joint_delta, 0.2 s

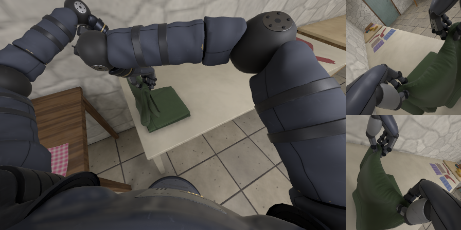R joints 109 -16 -92 83 73 -101 112, 454 179 1082, 4 -1 -100, 96 -28 4, 0, tips 21 45 122, 15 61 126, 4 56 124, -13 52 122, -27 53 109. L joints 90 52 -75 70 115 -80 -52, 606 290 1082, 1 -4 -100, -34 94 -4, 0, tips 18 -45 121, 26 -61 126, 4 -56 124, -13 -52 122, -27 -54 109. Torso joints 693. Base. Head 8 55. Camera 121 11 1393, 57 8 -82, 14 -99 0

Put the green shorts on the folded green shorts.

R475499495493502509503500t499524486i505478491m501493497r500500499l500500500 L489498491508479505503500t502475486i493521492m501507496r500500500l500500500 B500500500 E499500
